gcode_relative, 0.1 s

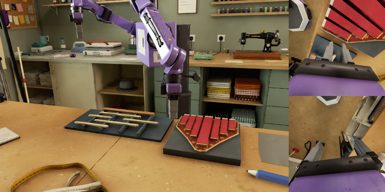R 487 41 314, 0 0 -100, 0 100 0, 94. L 171 694 62, 0 0 -100, 25 97 0, 26. Camera 455 1491 408, -21 -93 -31, -97 23 -3

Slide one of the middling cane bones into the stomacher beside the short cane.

T2 G91 G1 X11.8 Y-2.3 Z-0.7 A0.0 B-0.1 C-4.1 S25.9
